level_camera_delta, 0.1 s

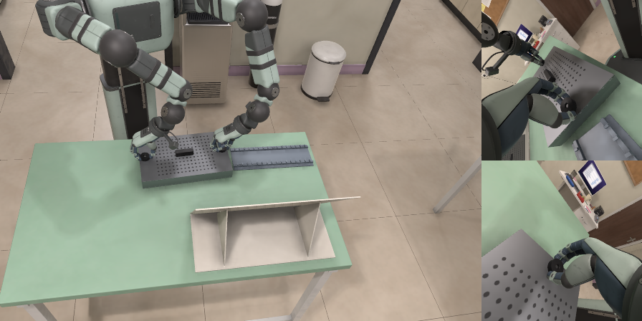R -210 990 818, 0 100 0, -99 0 -15, 23, tips 14 21 104, 20 56 105, 5 56 106, -9 36 47. L 41 990 879, -2 100 0, 98 2 18, 22, tips 13 -21 104, 21 -56 105, 5 -55 106, -8 -36 47. Base. Camera 1048, 8 77 64, 99 -11 0

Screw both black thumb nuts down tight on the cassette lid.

R500500502500505500485t501517495i499491497m499489496r500500500 L501500501501506499485t501483495i497511497m500509497r500499499 B500500500
